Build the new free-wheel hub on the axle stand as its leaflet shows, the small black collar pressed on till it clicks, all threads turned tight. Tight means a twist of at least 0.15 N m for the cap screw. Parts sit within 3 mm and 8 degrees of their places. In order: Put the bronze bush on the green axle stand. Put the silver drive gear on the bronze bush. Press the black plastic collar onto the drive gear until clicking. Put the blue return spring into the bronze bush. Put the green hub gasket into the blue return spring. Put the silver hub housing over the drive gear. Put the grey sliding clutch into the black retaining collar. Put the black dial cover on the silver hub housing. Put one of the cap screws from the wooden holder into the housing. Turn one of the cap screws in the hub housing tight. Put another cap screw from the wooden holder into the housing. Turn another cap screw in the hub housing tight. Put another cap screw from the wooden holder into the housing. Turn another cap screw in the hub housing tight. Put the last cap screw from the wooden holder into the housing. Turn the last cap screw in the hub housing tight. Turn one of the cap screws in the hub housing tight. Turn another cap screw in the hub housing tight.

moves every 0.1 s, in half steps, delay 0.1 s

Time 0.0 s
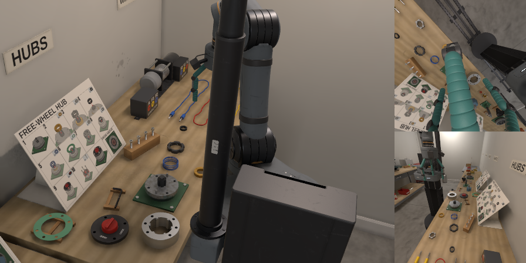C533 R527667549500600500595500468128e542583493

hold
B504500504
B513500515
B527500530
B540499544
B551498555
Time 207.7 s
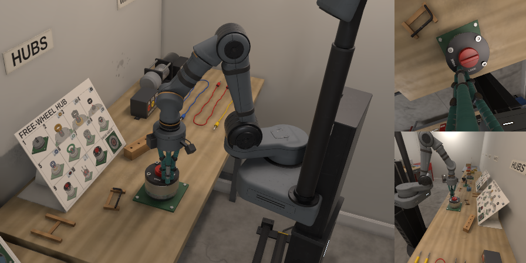C533 R492723525500600500506500600012e532606528

R499500497499612502500
R499500497500612500500
R499500497500610500500
R499500497500612500500
R499500497500612500500
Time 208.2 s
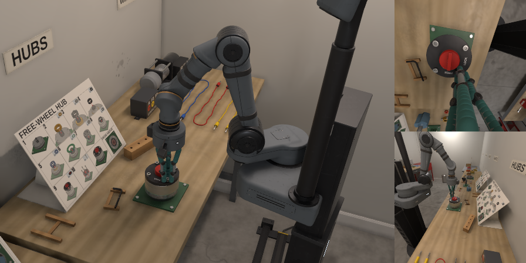C533 R492723525500600500589500545012e532606524

R499500497502612501500
R499500497502612501500
R499500497499612502500
R501500498499610502500
R501500498500612500500
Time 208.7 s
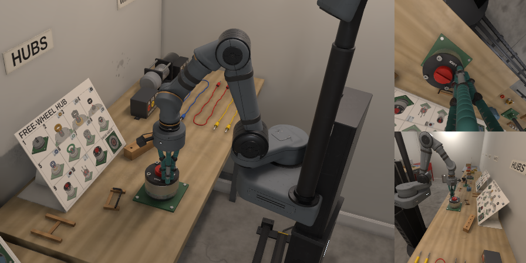C533 R492723525500600500578500437012e533607520

R499500497500612500500
R501500498500606500500
R501498498500582500500
R501498498500554500500
R501498498500526500500
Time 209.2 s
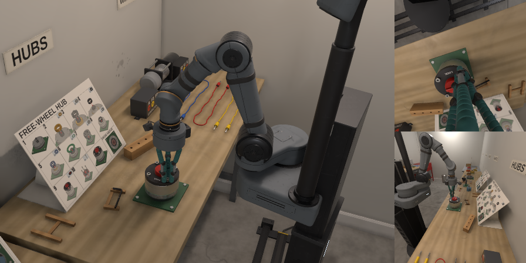C533 R492723525500600500505500400012e533608518

hold
hold
R501498498500500500510
R501498498500500500505
hold
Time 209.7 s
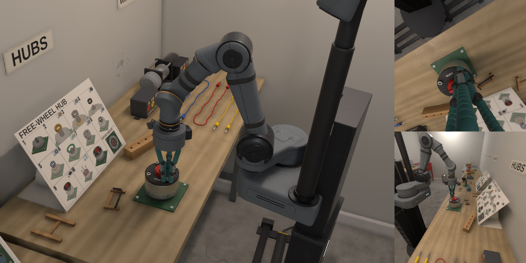C533 R492723525500600500493500400014e534608518

hold
R499498502500496500500
R499486502500482500500
R500476500500464500500
R500482500500432500500
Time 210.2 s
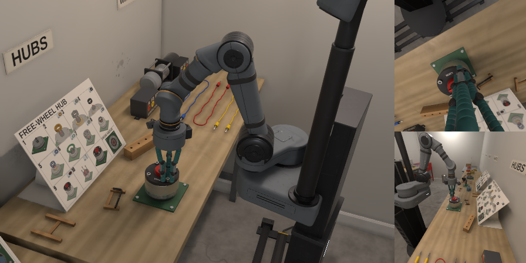C533 R492722525500600500498500400017e535607518

R500494500500404500500
R500500500501390498500
R500500500499388497500
R500500500498388499500
R500500500498388499500e499498506
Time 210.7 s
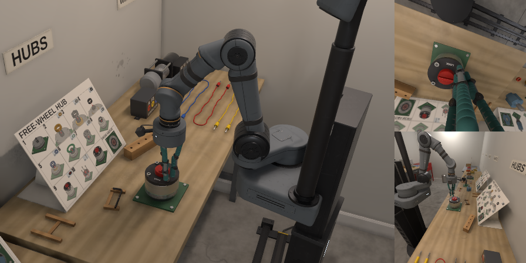C533 R492719525500600501574500432017e536606520

R500500500500388500500
R498500499500390500500
R500500500500388500500
R499500502498388499500
R500500500498388499500
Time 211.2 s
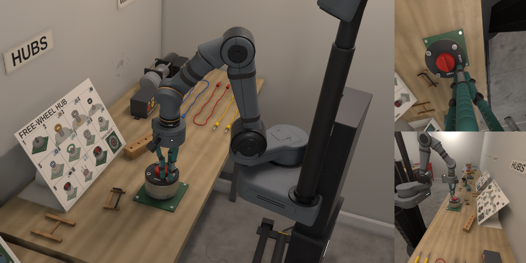C533 R492719525500600501596500529017e536606522

R500500500500390500500
R500500500500388500500
R500500500498388499500
R500500500498388499500
R500500500500388500500
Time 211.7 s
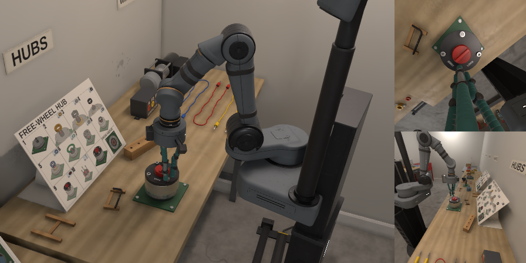C533 R492719525500600500523500597017e535605527

R500500500500388500500
R500500500500390500500
R500500500501390498500
R500500500501388498500
R500500500498388499500
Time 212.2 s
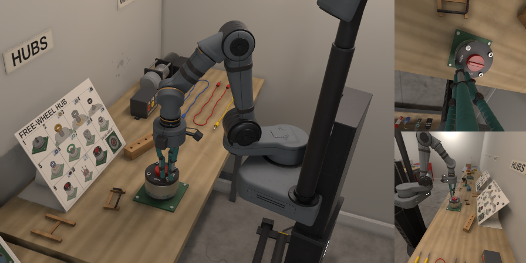C533 R492719525500600501428499569017e535605532

R500500500498388499500
R499500502500388500500e497500512
R500500500500390500500
R501500498501388498500
R500502500501392498500
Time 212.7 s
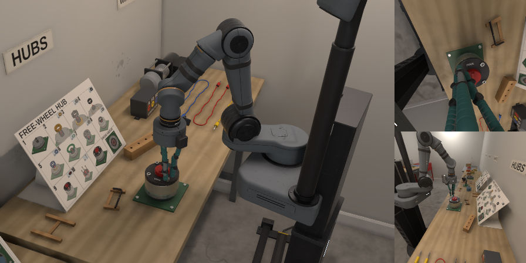C533 R492719525500600500404500473017e534605536

R499514502498418499500
R500526500498448499500
R500520500500476500500
R500506500500496500490
R500500500499516502500
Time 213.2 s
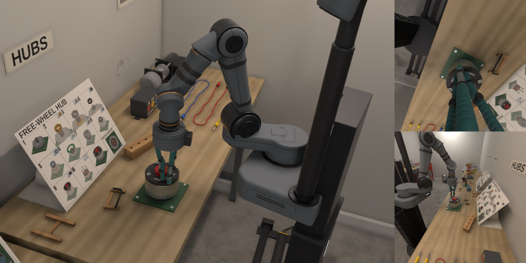C533 R492723525500600500440501420017e530606538

R500500500499536502500
R498500499500568500500
R498500499500598500500
R498500499500610500500
R498500499500612500500
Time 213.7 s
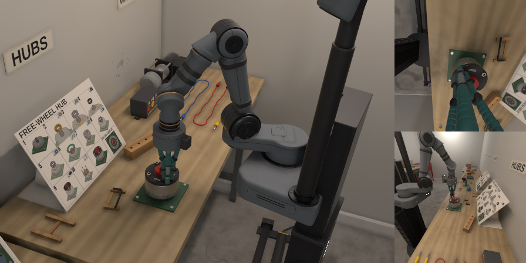C533 R492723525500600500410500457012e531606537

R498500499500612500500e505500477
R498500499499612502500
R499500497499612502500
R498500499500612500500
R498500499500612500500
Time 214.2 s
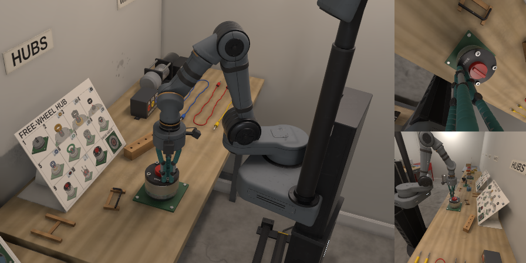C533 R492723525500600500417500556012e532606532

R499500497500612500500
R499500497499610502500
R499500497499612502500
R499500497500612500500
R499500497500612500500
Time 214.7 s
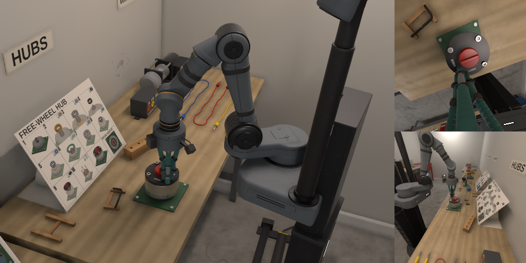C533 R492723525500600500517500599012e532606527

R499500497500612500500
R499500497501612503500
R499500497502612501500
R499500497500612500500
R499500497499612502500
